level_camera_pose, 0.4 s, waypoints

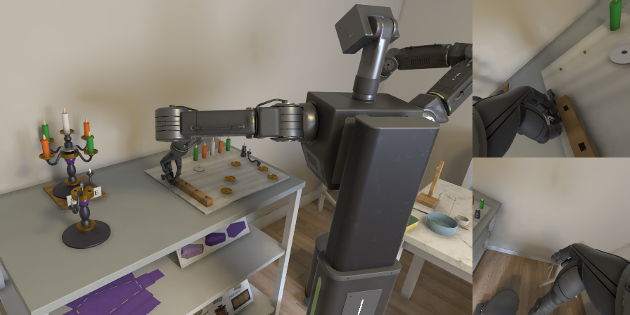R 558 359 1463, 0 100 0, -24 0 97, 81, tips 13 -10 103, 18 89 104, 3 90 105, -11 90 102, -24 88 86. L -181 668 1241, 16 98 -15, 83 -22 -52, 16, tips 13 -26 104, 20 -54 105, 5 -54 105, -8 -34 51, -18 -33 45. Base. Camera 1543, 4 42 91, 100 -9 0
R640590616500600500476500597081t500500500i500500500m500500500r500500500l500500500 L455667560516598485583478448016t500500500i500500500m500500500r500500500l500500500 B500500500

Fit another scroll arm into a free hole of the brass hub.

L455665560516598485583478448001t500490497i499505498m500505498r500500498l500499498
